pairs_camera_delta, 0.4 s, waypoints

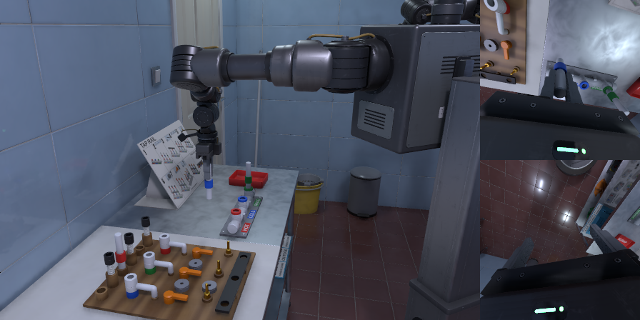R 594 -249 1405, 1 94 33, -93 13 -35, 110. L -108 50 1300, 1 95 33, 23 -32 92, 19. Camera 682, -1 -94 -33

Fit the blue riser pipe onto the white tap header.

R: position x=+0 y=+0 z=+0 rotation rx=+0.0 ry=+0.1 rz=+0.1 | L: position x=+88 y=-3 z=+76 rotation rx=+0.2 ry=+0.0 rz=-0.1 grip=-19
